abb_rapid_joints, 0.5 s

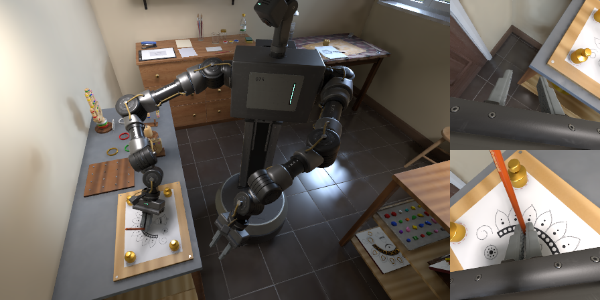R joints 60 62 -84 96 -33 -37 111, 608 -458 37, 64 -9 -76, -15 -99 0, 5. L joints 82 -13 -100 46 -43 -8 -79, 681 -159 100, 42 -42 -80, -71 -70 0, 42. Torso joints 748. Base. Camera 989 -110 883, -71 -7 -70, -12 99 1
T_ROB_R: MoveAbsJ [60.2,62.2,-83.6,96.3,-32.5,-36.5,111.3], vmax, fine, tool0;
T_ROB_R: g_MoveTo 5.4;
T_ROB_L: MoveAbsJ [81.9,-12.7,-100.2,45.9,-42.6,-8.2,-78.7], vmax, fine, tool0;
T_ROB_L: g_MoveTo 42.1;
Set_torso [747.6];
Set_base [0.0,0.0,0.0];

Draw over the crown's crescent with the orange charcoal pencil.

T_ROB_R: MoveAbsJ [58.7,63.6,-83.6,100.9,-32.1,-39.5,112.7], vmax, fine, tool0;
T_ROB_R: g_MoveTo 0.0;
T_ROB_L: MoveAbsJ [81.8,-12.8,-100.3,45.6,-42.6,-8.1,-78.7], vmax, fine, tool0;
